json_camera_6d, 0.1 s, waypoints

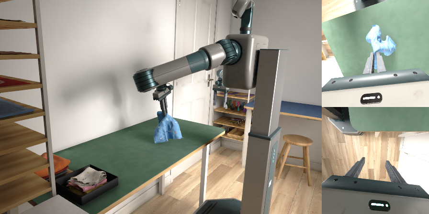R 486 -17 2080, -3 97 23, -71 -18 68, 79. L 27 38 1615, 14 88 45, -58 44 -69, 9. Base. Camera 1396, 2 -97 -24
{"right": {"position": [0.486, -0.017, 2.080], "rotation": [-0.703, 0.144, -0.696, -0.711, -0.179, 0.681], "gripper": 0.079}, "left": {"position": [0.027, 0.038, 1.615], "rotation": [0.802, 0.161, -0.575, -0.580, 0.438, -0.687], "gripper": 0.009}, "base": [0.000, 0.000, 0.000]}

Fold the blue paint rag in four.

{"right": {"position": [0.487, -0.017, 2.081], "rotation": [-0.701, 0.149, -0.697, -0.713, -0.176, 0.679], "gripper": 0.079}, "left": {"position": [-0.005, 0.043, 1.559], "rotation": [0.801, 0.156, -0.578, -0.590, 0.374, -0.716], "gripper": 0.005}, "base": [0.000, -0.001, 0.000]}
